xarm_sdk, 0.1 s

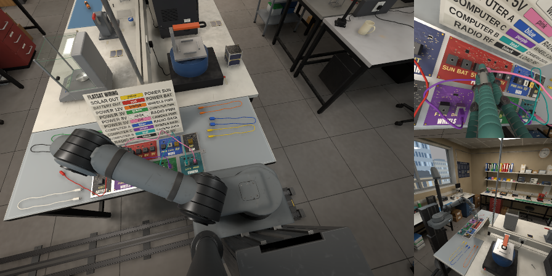R 396 505 943, 43 -15 -89, 83 -32 46, 16. Base. Camera 3 158 1706, 46 -8 -89, -17 -98 0
arm.set_servo_cartesian([396.3, 505.2, 943.2, 152.9, -0.6, 69.5])
arm.set_gripper_position(104)
base.move(0.0, 0.0, 0.0)

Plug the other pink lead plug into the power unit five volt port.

arm.set_servo_cartesian([395.7, 504.9, 938.4, 153.0, -0.8, 69.7])
arm.set_gripper_position(68)
base.move(0.0, 0.2, 0.0)
